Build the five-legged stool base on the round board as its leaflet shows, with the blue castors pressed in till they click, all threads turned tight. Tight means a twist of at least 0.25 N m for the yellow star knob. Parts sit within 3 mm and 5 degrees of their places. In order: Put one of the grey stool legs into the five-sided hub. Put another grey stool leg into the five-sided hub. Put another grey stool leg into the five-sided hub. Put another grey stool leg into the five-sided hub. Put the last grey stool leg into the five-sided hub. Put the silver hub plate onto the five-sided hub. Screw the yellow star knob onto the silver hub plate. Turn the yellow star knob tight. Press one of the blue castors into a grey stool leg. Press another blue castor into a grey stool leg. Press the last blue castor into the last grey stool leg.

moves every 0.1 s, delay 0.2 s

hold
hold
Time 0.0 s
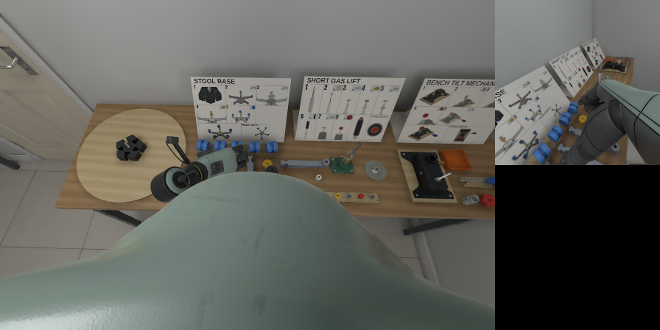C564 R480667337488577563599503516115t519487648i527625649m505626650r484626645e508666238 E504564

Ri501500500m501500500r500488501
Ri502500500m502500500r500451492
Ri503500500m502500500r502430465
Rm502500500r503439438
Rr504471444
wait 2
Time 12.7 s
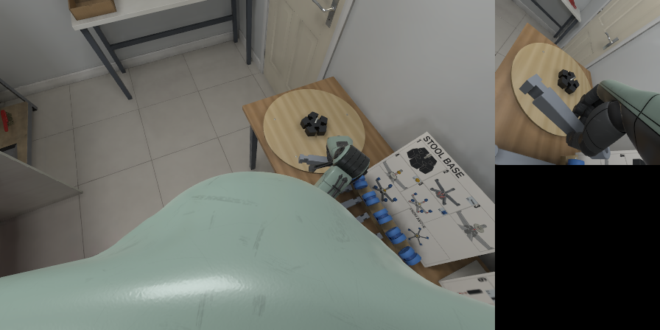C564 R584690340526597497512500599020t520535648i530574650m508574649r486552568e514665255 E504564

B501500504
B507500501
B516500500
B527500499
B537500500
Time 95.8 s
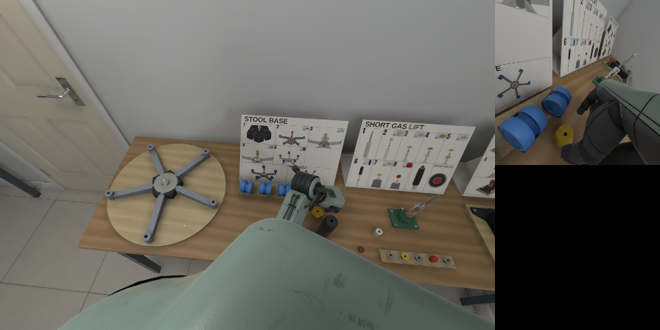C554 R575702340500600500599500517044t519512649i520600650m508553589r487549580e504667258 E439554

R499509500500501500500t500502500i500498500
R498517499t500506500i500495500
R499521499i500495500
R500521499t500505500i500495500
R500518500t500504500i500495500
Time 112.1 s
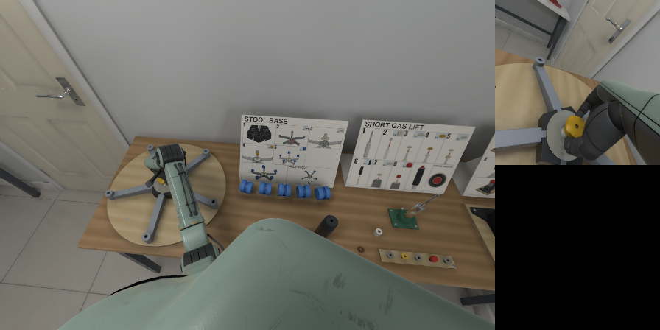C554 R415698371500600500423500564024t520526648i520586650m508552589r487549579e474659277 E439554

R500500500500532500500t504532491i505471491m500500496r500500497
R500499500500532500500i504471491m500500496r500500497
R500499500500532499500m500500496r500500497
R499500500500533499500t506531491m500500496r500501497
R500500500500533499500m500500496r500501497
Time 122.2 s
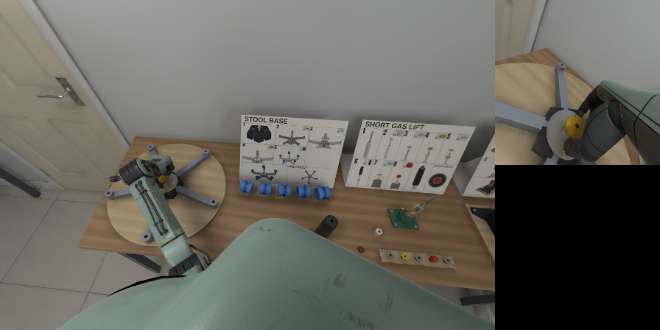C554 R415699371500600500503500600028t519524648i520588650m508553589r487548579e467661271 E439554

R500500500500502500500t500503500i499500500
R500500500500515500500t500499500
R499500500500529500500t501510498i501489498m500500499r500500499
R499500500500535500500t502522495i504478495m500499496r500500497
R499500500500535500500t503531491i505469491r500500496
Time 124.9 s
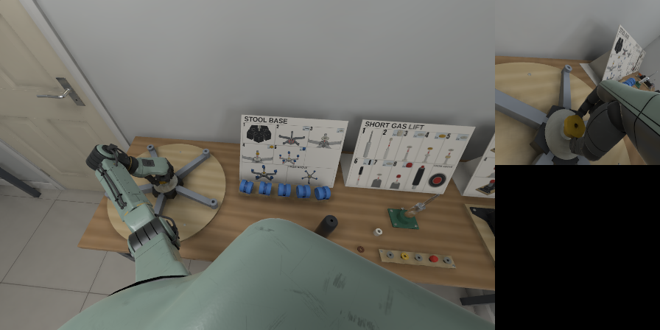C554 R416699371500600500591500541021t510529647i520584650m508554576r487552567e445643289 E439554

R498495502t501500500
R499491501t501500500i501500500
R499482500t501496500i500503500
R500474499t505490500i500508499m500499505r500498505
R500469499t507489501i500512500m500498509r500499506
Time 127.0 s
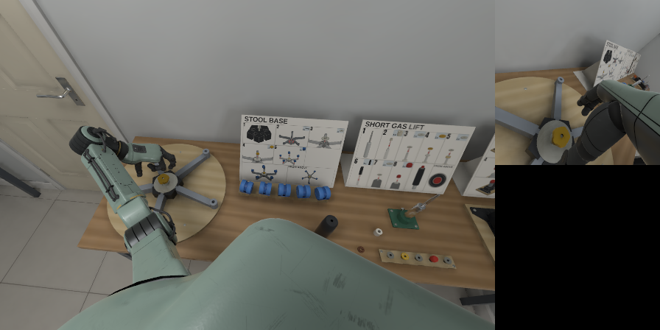C554 R415680371499600501592501539112t519488648i529623650m508616650r487548579e444640291 E439554

Rt500501501i500496501m500498500
R503500500499498500500t500504501i500491501m500491500
R507501499498495499500t500508501i500489501m500488500
R512502498496490498500t500511501i500489500m500489500
R515503497495486497500t500510501i500490500m500490500
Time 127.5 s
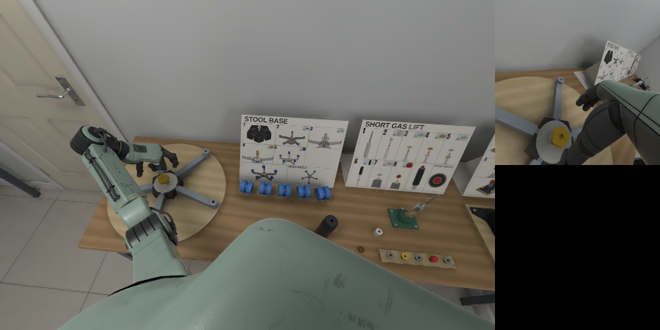C554 R417680371500600499591501542106t519491648i530616650m508616650r487548579e445641290 E439554

R518503497495484496500t500507499i500489500m500489500
R519503497495484496500t500505499i500490500m500495500
R519503497495484496500t500507499i500496500m500495500
R519503497495484495500t500509500i500497500m500496500
R519503496496484495500t500502500m500497500
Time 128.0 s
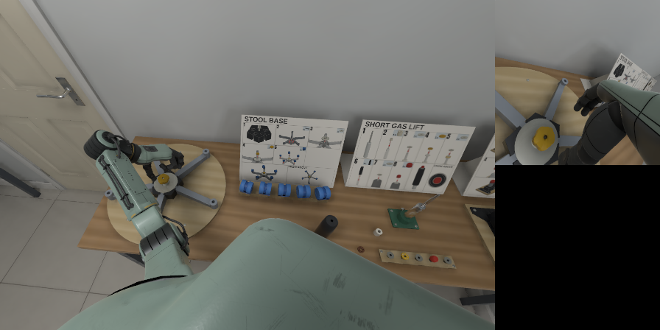C554 R426682369508599490574501567079t519504649i530601650m508604650r487548580e452648285 E439554

R519504496496484495500t501511500i500492499m500492499r500500498
R519504496496484494500t500501500i500499500m500499500r500500501
R518503496497484494500t500501500i501500500m500499500r500500501
R518503495497484494500t500499500i500503500m500503500r500500501
R519504495497484494500
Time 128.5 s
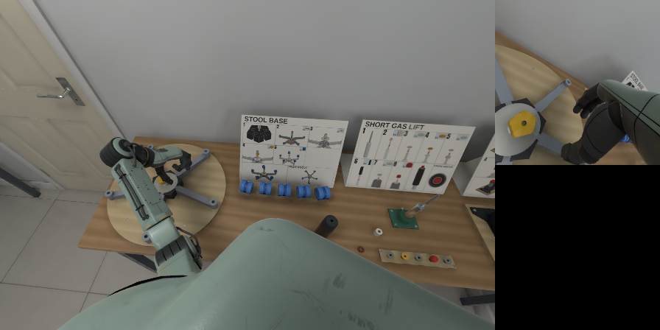C554 R437683367522597487550500587067t520512649i531598650m508598650r487548580e460655279 E439554

R519504495498484493500i500501500
R518504495498484493500
R518503495498484493500
R519503495499484493500
R519504495500484493500
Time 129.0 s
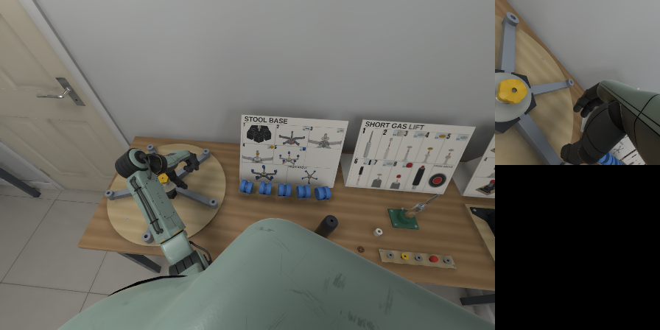C554 R448685364537592492521500598068t520512649i531600650m508600650r487548580e468661271 E439554

R519504495500484494500
R519504494500484494500
R519504494500484493500
R519504494501484493500
R519504494501484493500
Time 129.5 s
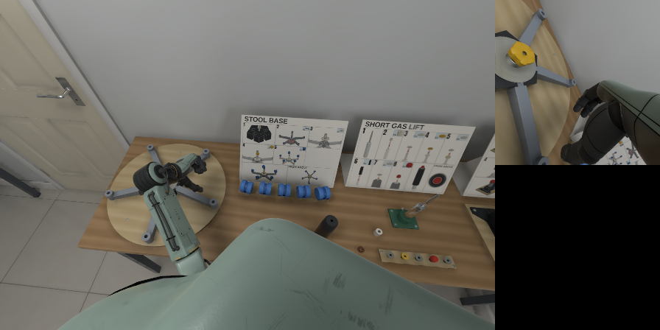C554 R459687362549587505489500599068t520512649i531600650m508600650r487548580e477666259 E439554

R520505494502484493500
R520505494502484494500
R520504493503484494500
R520504493503483494500
R520504494503483494500
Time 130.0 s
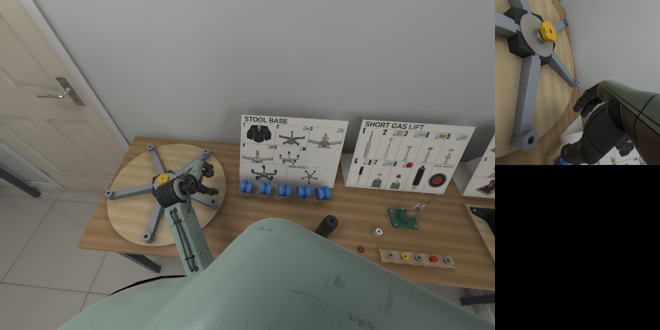C554 R470689359555580525459500591068t520512649i531600650m508600650r487548580e487670245 E439554

R521504494504484494500
R521504494505484494500
R521504493505484495500
R521504493505484495500
R520505494504485495500
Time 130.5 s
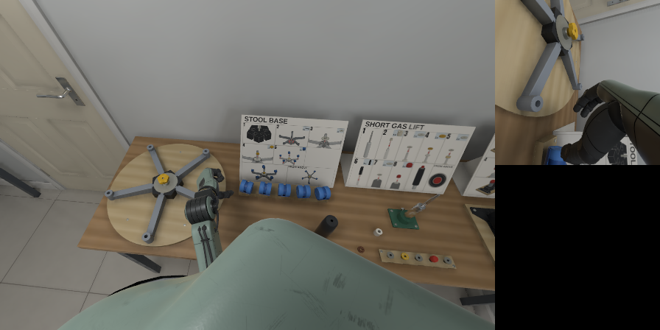C554 R481690357552571548432500574068t520512649i531600650m508600650r487548580e492670228 E439554

R519504495504486496500
R518503495505486497500
R518504495505486497500
R518504495505487497500
R517503496504488497500
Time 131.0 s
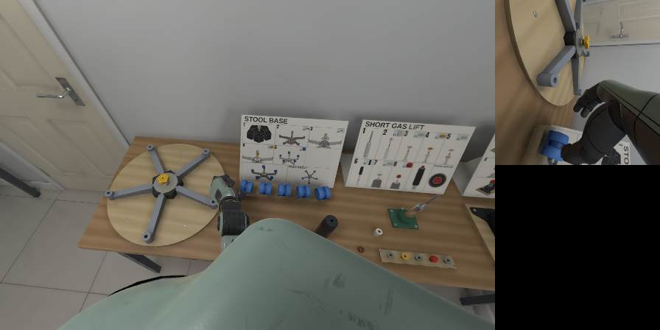C554 R491692354540563567415499552068t520512649i531600650m508600650r487548580e489669219 E439554

R512502498503491497500
R508501499503494498500
hold
hold
hold
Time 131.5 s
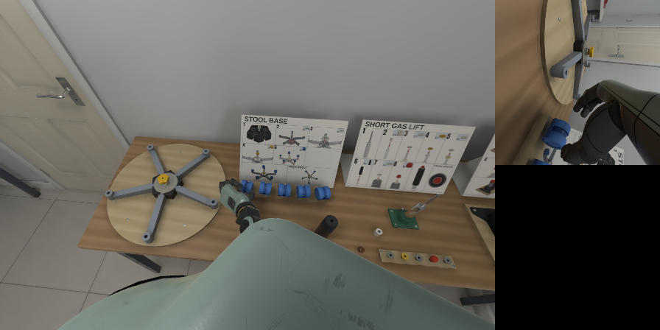C554 R497693353532557576408500539068t520512649i531600650m508600650r487548580e486668218 E439554

hold
R503508506t500502500i500498500m500498500
R507516513499500500500t500505500i500495500m500495500
R508518516
R507517515t500504500i500495500m500495500
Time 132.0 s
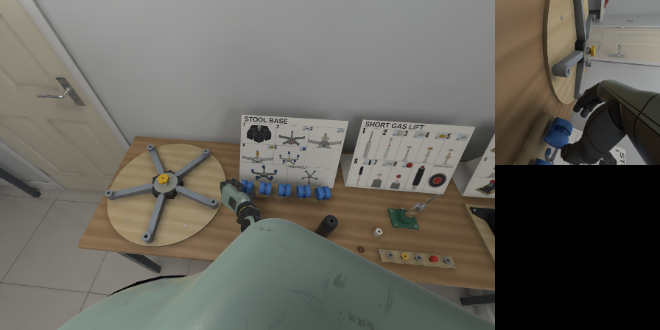C554 R498696356532557575408500539065t520514649i531598650m508598650r487548580e487669222 E439554

R506515513t499504500i500495500m500495500
R505512510i500495500m500495500
R503506505t500504500i500495500m500495500
Rt500504500i500495500m500495500
R500500500t500504500i500495500m500495500
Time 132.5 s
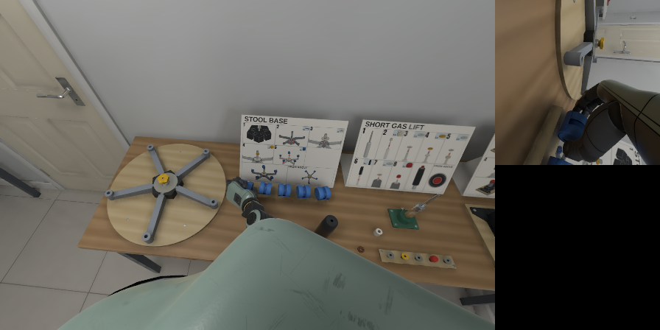C554 R501704362532558575408500539051t519520649i531590650m508590650r487548580e488670228 E439554

Rt500505500i500495500m500495500
Rt500501500i500499500m500501500
Rt501512498i499495499m500496499r500500499
Rt502524495i499490498m500490497r500500496
Rt503532491i498484496m500485495
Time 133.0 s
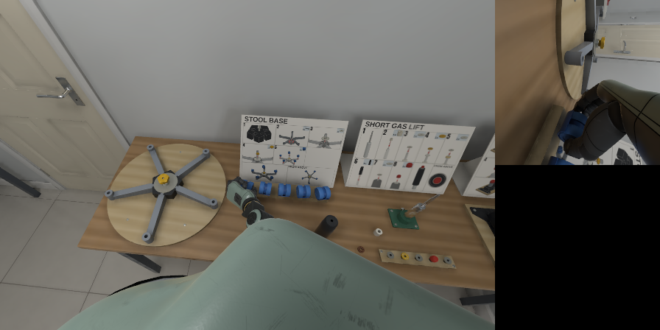C554 R501704362532558575408500539044t519523649i531586650m508587650r487548580e488670228 E439554

Rr500500496
Rt503531491i498482495m499483494r500500497
Rr500500497
R500499500r500500497
R500494500r500501497
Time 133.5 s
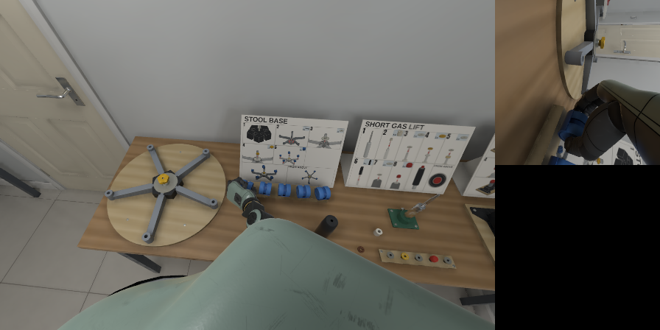C554 R501704362532558575408500539041t520526649i530585650m508586649r487548574e488670228 E439554

R499487500
R495478502i499483496r500501497
R488475505
R475479512500498500500
R464489518500497500500t502532491m499484495r500501498
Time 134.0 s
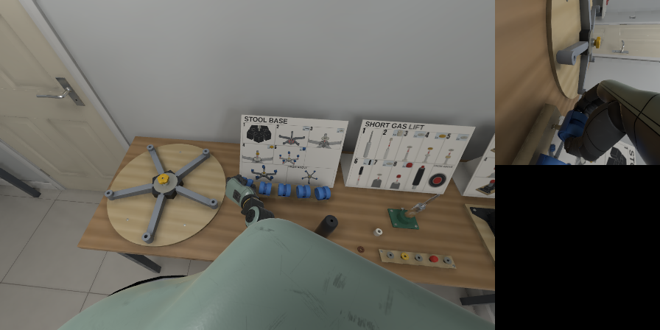C554 R499696364532558575408500539041t520525649i531585650m508585649r487550569e489670229 E439554

R456494521500497501500
R453495522500497501500
R453496522500497500500r500501500
R452497523501496500500
R452498523501496501500
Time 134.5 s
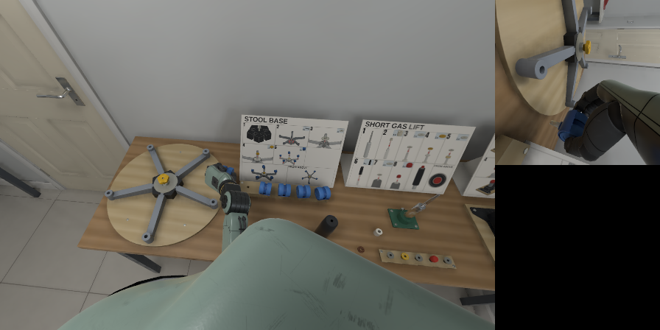C554 R476692375529558576406501535041t519525649i531585650m508585650r487551567e491670239 E439554

R453497523500496501500
R453497522500496501500
R453497522500496501500
R452497522500496500500
R452496523500497500500
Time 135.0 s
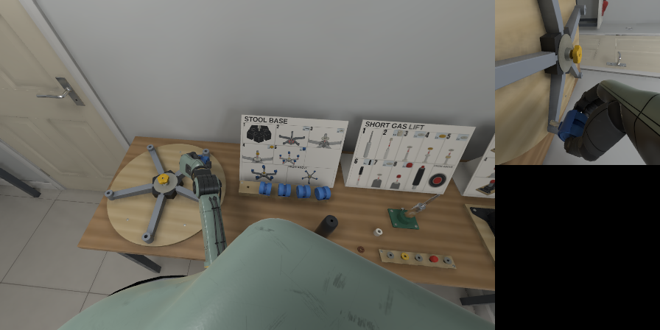C554 R450690388524558578404500529041t519525649i531585650m508585650r487551568e486668255 E439554

R452497523500497501500
R453497523500496501500
R453497522500496500500
R453496522501496500500
R453497523501496501500
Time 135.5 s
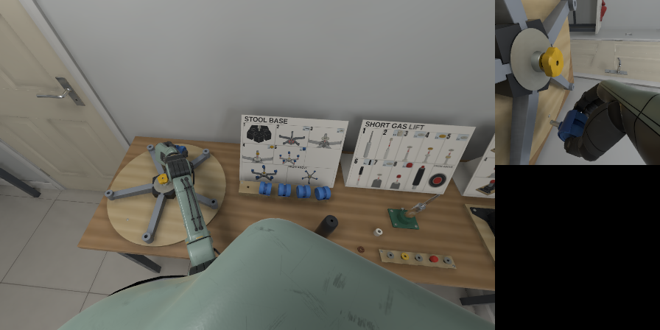C554 R423689401520558579403501524041t519525649i531585650m508585650r487551568e475662273 E439554

R452497523500496501500
R453497523
R454497522500497500500
R458499519500496500500
R466502516500497501500
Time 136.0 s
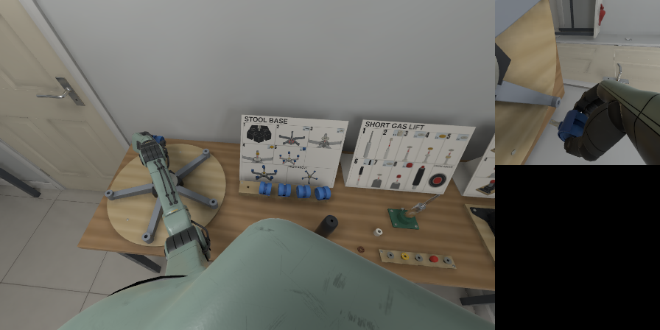C554 R397687414515558580402501519041t519525649i531585650m508585650r487551568e461649290 E439554

R478505511500498501500
R489506506
hold
R500501500
R500500500500499500500
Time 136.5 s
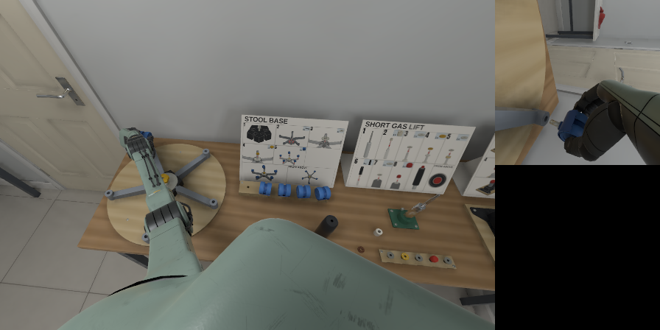C554 R386689419513558581401500516041t519525649i531585650m508585650r487551568e453639298 E439554

R500500500
hold
R500500500
R500504499
R500507499
R500509499
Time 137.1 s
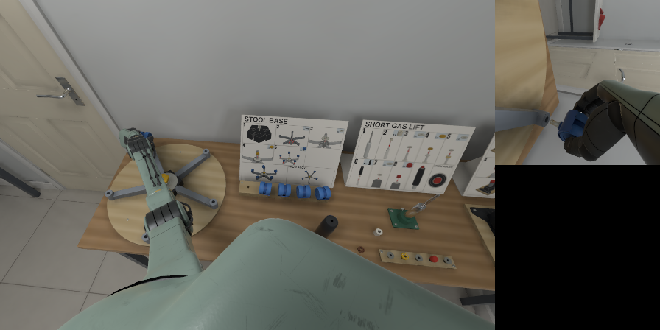C554 R386690419512558581401500515041t519525649i531585650m508585650r487551568e453639299 E439554

R500508500
hold
hold
hold
R499502495
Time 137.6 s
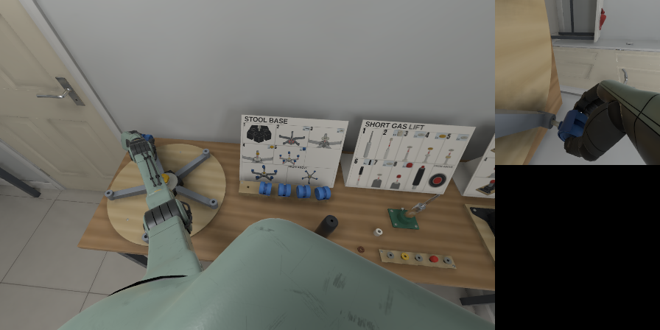C554 R386693419512558581401500515041t519525649i531585650m508585650r487551568e453638299 E439554

R498504492
R498508492
R498510494
R499513497
R500513499
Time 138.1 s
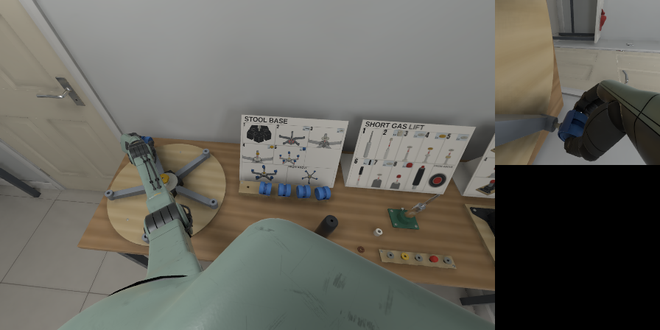C554 R385696417512558581401500515041t519525649i531585650m508585650r487551568e453640297 E439554

R501515499t505532491i498484496
R501518500
hold
R501514501
R501506501
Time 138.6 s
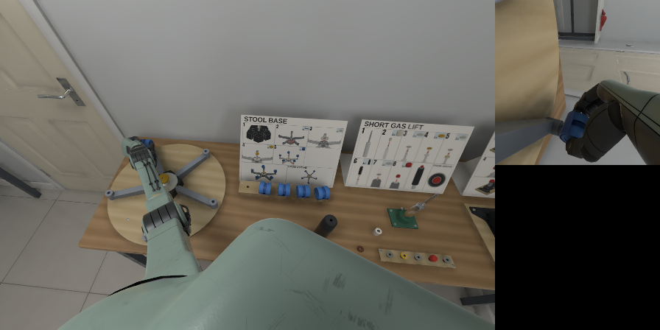C554 R384698417512556582401499515041t516524648i530583649m507584649r487551568e451639300 E439554

R501498501
R501497501
Rt504533491
hold
hold
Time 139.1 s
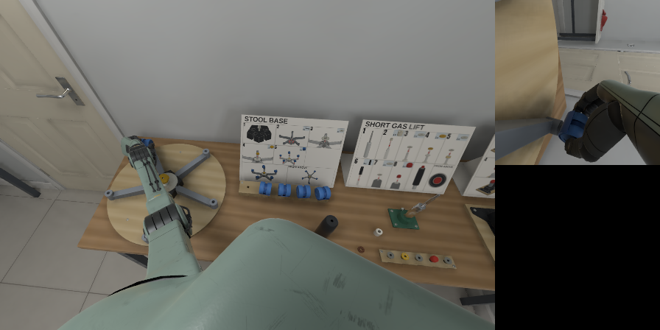C554 R385698416512558581401500515041t518524648i531584650m507584649r487551568e453640297 E439554

hold
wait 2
R500498500
Rt502533491m500485495
hold
hold
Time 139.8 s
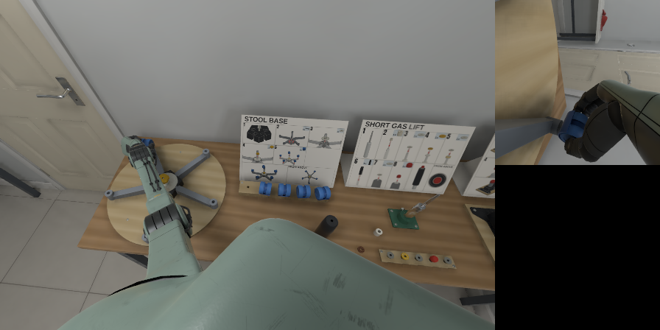C554 R385697416512558581401500515041t518524648i531584650m508584649r487551568e453640297 E439554

Rt501517497i499492498m500492498
R499498500t501500500i499500500m499500500
Rt500499500i500501500
Rm500501500
Rt499500500i500501500m500501500
R501499499i500501500m500501500
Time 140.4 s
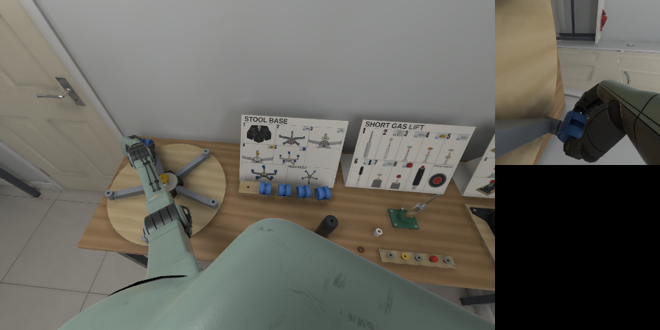C554 R385697416512558581401500515045t519521649i531585650m507586650r487551568e453640297 E439554

R500495498t499496500i500505500m500505500r500500501
R501490495t500494500i500509500m500510500r500498505
R503482489t501492500i500511500m501512500r500497508
R507476484t501494500i500509500r500497508
R518481482500501500500r500499506
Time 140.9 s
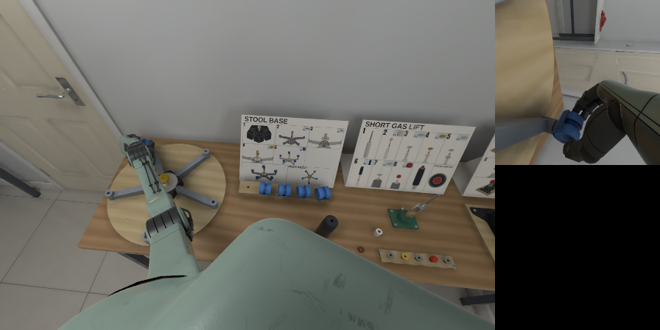C554 R386692414512558581401500515060t519516649i531594650m508595650r487549572e455644293 E439554

R531490480r500500504
R542498479500502500500
R548502479
R550503479500502500500r500500501
R550503478
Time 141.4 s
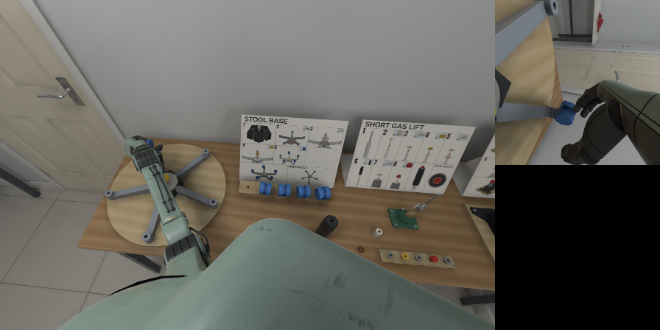C554 R403687402513558581401500516068t519512649i531599650m508599650r487548579e467657279 E439554

R550504478500502499500
R550504479500503499500
R550504479
R551504479500502500500
R551504479500502500500
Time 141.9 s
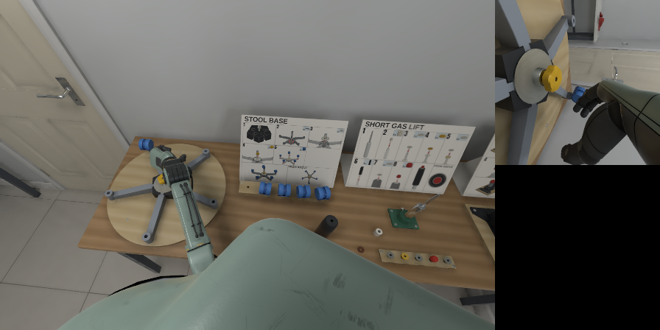C554 R430688390515558580402500519068t519512649i531599650m508599650r487548580e481666262 E439554

R550504478500502499500
R550504478500503499500
R550504479
R550503479500502499500
R551504479499502499500
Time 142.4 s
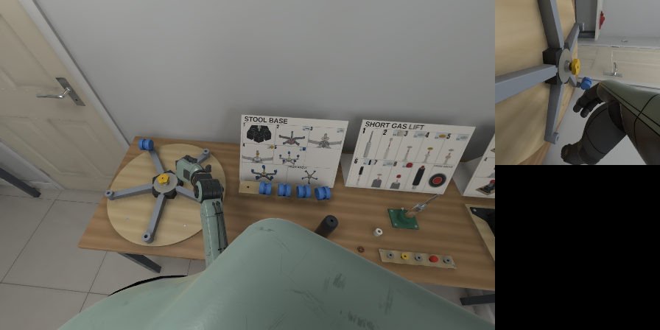C554 R457689378517557580402499522068t519512649i531599650m508599650r487548580e489670245 E439554

R551504479499503500500
R550504479
R550504478500502499500
R550504478500503499500
R550504479
